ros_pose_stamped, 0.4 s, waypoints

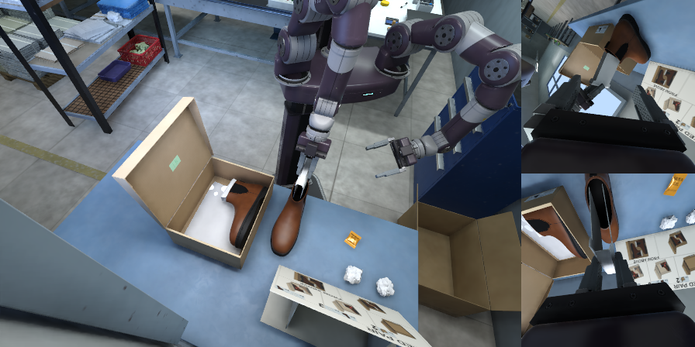R 374 -202 1069, 35 -22 -91, 54 84 1, 26. L 344 68 1041, -4 -93 -36, 91 12 -40, 94. Base. Camera 834 -450 1727, -58 13 -80, 17 99 4
right_pose: {position: {x: 0.3738, y: -0.2021, z: 1.0695}, orientation: {x: 0.277, y: 0.937, z: -0.056, w: 0.205}}
right_gripper: {position: 0.0263}
left_pose: {position: {x: 0.3441, y: 0.0678, z: 1.0413}, orientation: {x: 0.454, y: 0.689, z: -0.484, w: 0.291}}
left_gripper: {position: 0.0940}
base: {forward: 0.0000, left: 0.0000, turn_left: 0.000}

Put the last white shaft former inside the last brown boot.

right_pose: {position: {x: 0.3634, y: -0.1948, z: 1.0648}, orientation: {x: 0.270, y: 0.922, z: -0.070, w: 0.268}}
right_gripper: {position: 0.0245}
left_pose: {position: {x: 0.3436, y: 0.0680, z: 1.0415}, orientation: {x: 0.455, y: 0.689, z: -0.484, w: 0.291}}
